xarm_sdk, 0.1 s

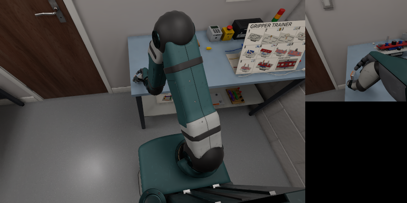R 574 177 63, 38 64 -67, 88 -48 4, 23, tips 15 20 124, 15 73 125, 6 43 74. Base. Camera 5 163 751, 48 -8 -87, -15 -99 0
arm.set_servo_cartesian([574.2, 176.8, 63.0, 176.5, -48.1, 64.1])
arm.set_gripper_position(205)
arm.move_thumb(15.3, 20.3, 123.7)
arm.move_index(15.2, 73.4, 125.1)
arm.move_middle(6.3, 43.5, 73.9)
base.move(0.0, 0.0, 0.0)

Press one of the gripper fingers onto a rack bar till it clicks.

arm.set_servo_cartesian([573.7, 176.4, 62.5, 176.4, -51.2, 62.6])
arm.set_gripper_position(203)
arm.move_thumb(15.3, 20.4, 123.7)
arm.move_index(15.2, 73.3, 125.1)
arm.move_middle(6.3, 43.9, 73.9)
